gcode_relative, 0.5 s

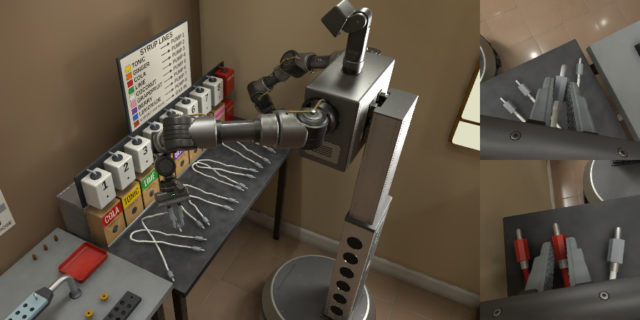R 441 -361 30, -55 -9 -83, -15 99 0, 17. L 405 508 182, -44 31 -85, 57 82 1, 17. Camera -325 1288 1295, 41 -67 -62, -84 -53 1

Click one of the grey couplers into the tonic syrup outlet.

T1 G91 G1 X-0.6 Y9.3 Z3.4 A-0.1 B-0.1 C-2.8 S0.2
T2 G91 G1 X50.0 Y-35.8 Z-10.2 A-2.8 B-3.8 C-39.1 S0.0
